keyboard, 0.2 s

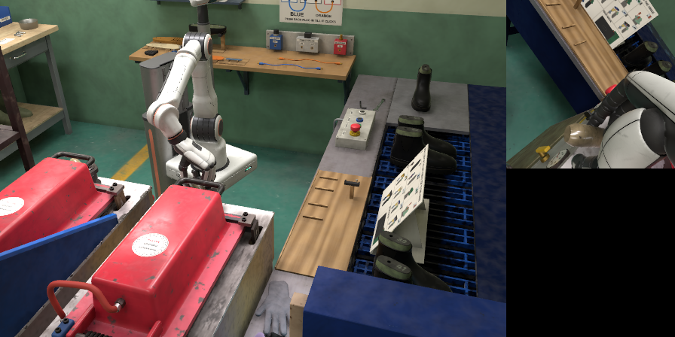R -227 985 1498, -18 98 -10, 98 18 0, 24, tips 22 35 176, 21 97 178, 9 61 105, -14 57 94, -31 56 85. Base. Camera 1947, -2 52 85, 100 3 0

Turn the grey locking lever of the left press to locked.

> a11 s9 i1 q5 x2
